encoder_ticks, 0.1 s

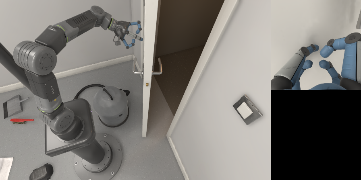R joints -40 10 7 95 116 -65 148, 532 249 1145, 80 -32 -51, 4 87 -49, 7, tips 0 0 146, 23 0 108, 0 23 108, -23 0 108. Camera 306 -423 1719, 14 53 -84, 95 -30 -3
1590,2159,2130,3127,3368,1306,3736,7,0,0,146,23,0,108,0,23,108,-23,0,108

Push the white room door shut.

1604,2182,2115,3111,3339,1329,3755,7,0,0,146,23,0,108,0,23,108,-23,0,109
